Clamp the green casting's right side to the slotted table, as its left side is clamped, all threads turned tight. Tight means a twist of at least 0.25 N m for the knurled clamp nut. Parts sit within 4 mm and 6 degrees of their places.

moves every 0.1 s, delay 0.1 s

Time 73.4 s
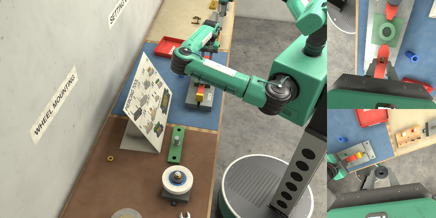C545 R583717656500600500538501593036e672688668 L561765611500600500402500521030e522702525

L501517499
L501514499
L501509498
L501505498
hold
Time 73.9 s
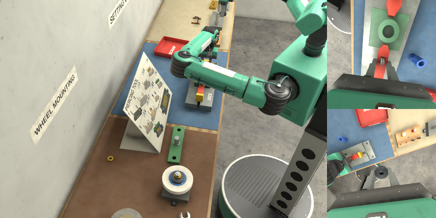C545 R583717656500600499538501593036e672688668 L561774611500600500402500521030e522706526

hold
hold
L500498499
hold
hold
hold
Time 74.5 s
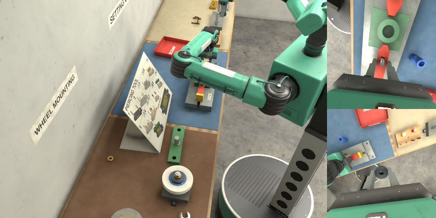C545 R583717656500600499538501593036e672688668 L561774611500600500402500521030e522706526

L501499499500500500514
hold
hold
L500496498
L500490498
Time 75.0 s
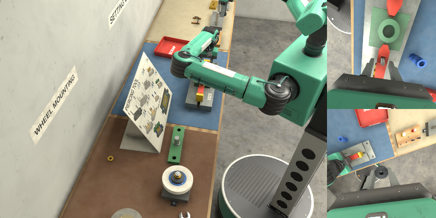C545 R583717656500600500538501593036e672688668 L561774611500600500402500521044e522706526

L500477496
L499464492
L497454483
L495451473501499500500
L491451462501497500500
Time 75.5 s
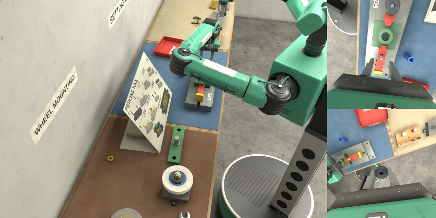C545 R583717656500600499538501593036e672688668 L560758606500600501402500521044e521699522

L488455452501497500500
L484464444501496500500
L482477438501496500500e489492437
L479489435500496500500e491499432
L477496435500496500506e494508430
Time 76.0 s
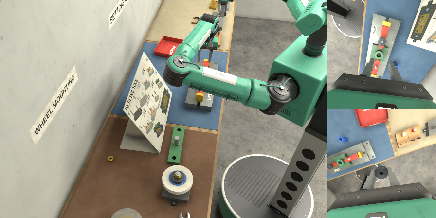C545 R583717656500600499538501593036e672688668 L553740582499600503401499516044e515690495

L476500435501496500500e499513427
L474500436501496500500e505514427
L473500437500496500500e510517428
L472500439500496499500e516517431
L470500440501496500500
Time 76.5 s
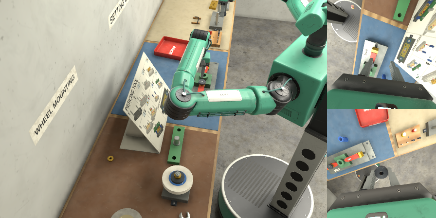C545 R583717656500600500538500593036e672688668 L538739545499600506400498508050e516696455

L468500441501496500500
L467500441500496500500
L466500443500496500500
L463500445501496500500
L461500446501495500500
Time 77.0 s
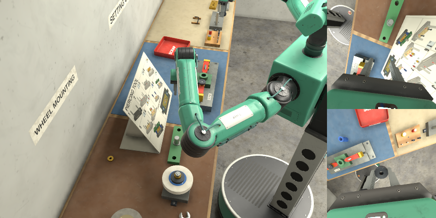C545 R583717656500600500538500593036e672688668 L519739514499600508400499500050e530707422

L460500448501495501500
L458500449500496501500
L456499451500496500500
L454499453501496500500
L452499457501496501500
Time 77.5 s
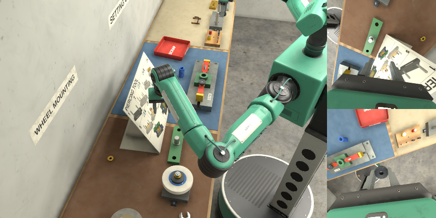C545 R583717655500600500538500593036e672688668 L496739486499599510400500492050e544714406

L449500460500496501500
L446502465500496501500
L444506470501496501500
L442513477501496501500
L442521483500496501500
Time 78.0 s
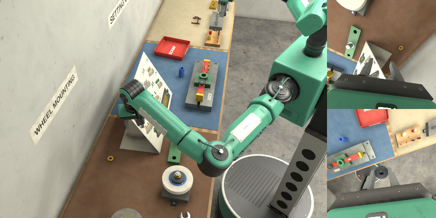C545 R583717656500600500538500593036e672688668 L471741469498599513401500486050e544714407

Re498500499 L448531492500496501500e475493527
L455539499500497501500
L464540503500498502500
L475543504500498501500
L485538504
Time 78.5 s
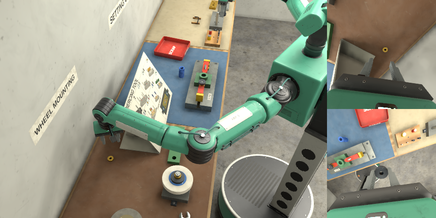C545 R583717656500600500538500593036e672688668 L443760465498599514402501480050e532711419

L493531503
L499522502
L501513501
L501506501
hold
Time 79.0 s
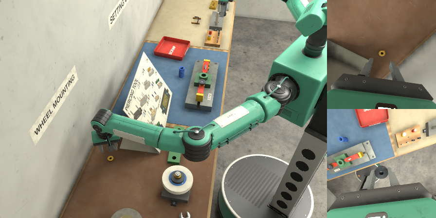C545 R583717655500600500538500593036e672688668 L440774465497599514402500479050e530713423

hold
L502498500
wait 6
L502498501
hold
L502498501
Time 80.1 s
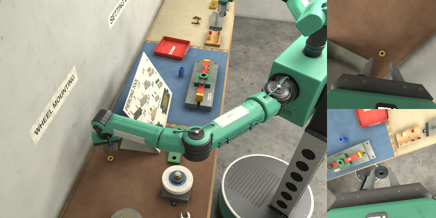C545 R583717656500600500538500593036e672688668 L440774466497599514402500479050e529713423

hold
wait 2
L502502500
L501508501
L501518501
L500525501
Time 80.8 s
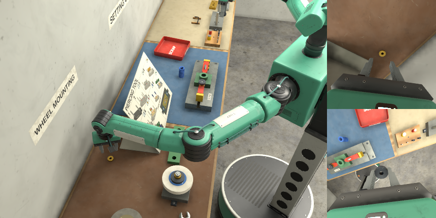C545 R583717656500600500538500593036e672688668 L440776466497599514402500479050e529714423

L501529501
L501529502
L501521501
L501511501
L501504500
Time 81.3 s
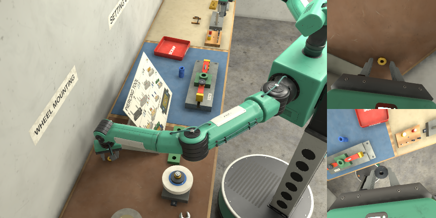C545 R583717656500600500538500593036e672688668 L440790467497599514402500479050e528717425

hold
hold
L501498500500500500460
L501498500500500500460
L502498501500500500460
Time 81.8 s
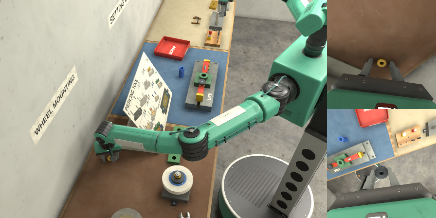C545 R583717656500600500538500593036e672688668 L440792467497599514402500479044e527717426

L502498500500500501473
hold
hold
hold
L501493501
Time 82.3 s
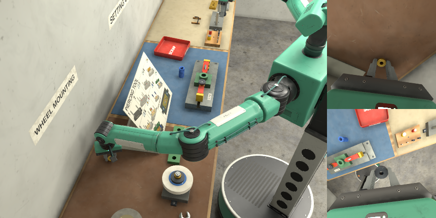C545 R583717656500600500538500593036e672688668 L440792467497599514402500479027e528717425

L501486501
L502474500
L502462500
L503452499
L505445497
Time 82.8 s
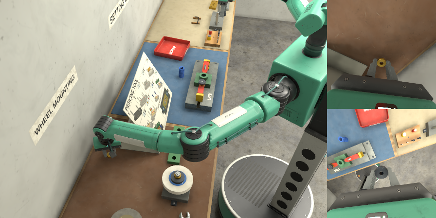C545 R583717656500600500538500593036e672688668 L440782467496599514402499479027e529715424

L511443492500500499500e507489493
L518443489
L529443492
L539444498
L547448512
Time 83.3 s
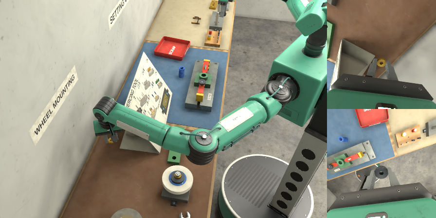C545 R583717655500600500538500593036e672688668 L447752463497599514402500479027e534711416

L552456525
L553468536
L553479543
L550490548
L549498551
